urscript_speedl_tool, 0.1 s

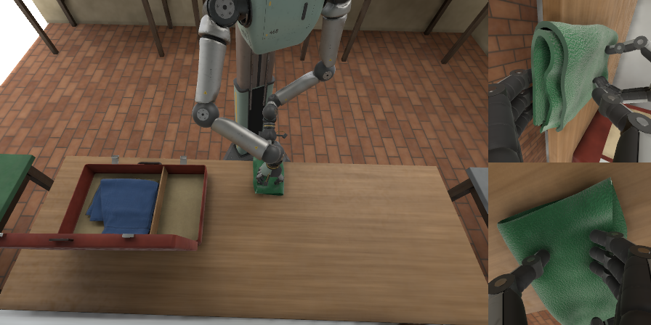R 131 1068 540, -1 100 -3, -96 0 30, 50, tips 0 -35 145, 23 33 147, 0 33 147, -23 33 147. L 133 1078 679, -4 53 -84, -2 -85 -53, 60, tips 0 38 144, 23 -39 147, 0 -40 147, -23 -40 146. Base. Camera 1100, 1 86 51, 100 -1 0

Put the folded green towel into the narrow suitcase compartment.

speedl(in_tool([0.000, 0.000, 0.000, 0.00, 0.00, 0.00]), a=5) # right
rq_move(152) # right
set_thumb([0.000, 0.000, 0.000]) # right
set_index([0.000, 0.000, 0.000]) # right
set_middle([0.000, 0.000, 0.000]) # right
set_ring([0.000, 0.000, 0.000]) # right
speedl(in_tool([0.002, 0.024, -0.030, 0.00, 0.00, 0.00]), a=5) # left
rq_move(148) # left
set_thumb([0.000, -0.024, -0.001]) # left
set_index([0.000, 0.013, 0.000]) # left
set_middle([0.000, 0.011, 0.000]) # left
set_ring([0.000, 0.013, 0.000]) # left
set_base([0.000, 0.000, 0.00])
